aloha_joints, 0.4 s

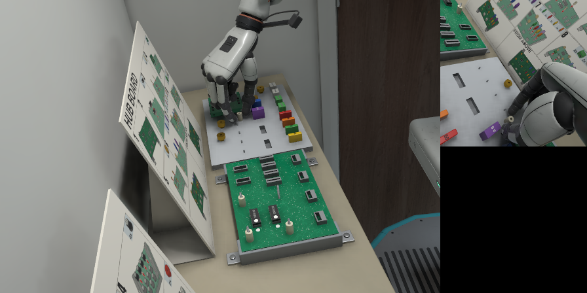R joints 24 11 110 29 57 -103, 591 -100 23, 0 0 -100, 80 60 0, 6, tips 21 47 177, 22 86 179, 9 62 105, -14 57 93, -30 55 85. Torso joints 393. Camera 528 809 561, 11 -82 -57, -99 -2 -17
[0.425, 0.189, 1.913, 0.507, 1.003, -1.801, 0.05, 0.021, 0.047, 0.177, 0.022, 0.086, 0.179, 0.009, 0.062, 0.105, -0.014, 0.057, 0.093, -0.030, 0.055, 0.085, 0.393]

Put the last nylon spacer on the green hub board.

[0.425, 0.189, 1.913, 0.507, 1.003, -1.801, 0.00, 0.021, 0.055, 0.177, 0.023, 0.077, 0.179, 0.009, 0.062, 0.105, -0.014, 0.057, 0.093, -0.030, 0.055, 0.085, 0.393]
